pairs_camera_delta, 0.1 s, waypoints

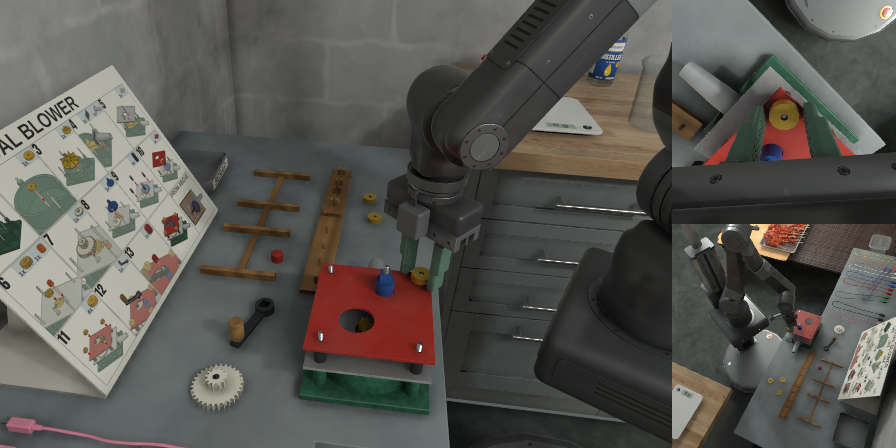R 112 62 658, -3 83 55, 67 43 -61, 35. Base. Camera 514, 3 -83 -55

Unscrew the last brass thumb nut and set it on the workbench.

position x=+0 y=+0 z=+0 rotation rx=-0.1 ry=-0.1 rz=-0.3 grip=-35 | base forward=+1 left=+0 turn_left=+0.0
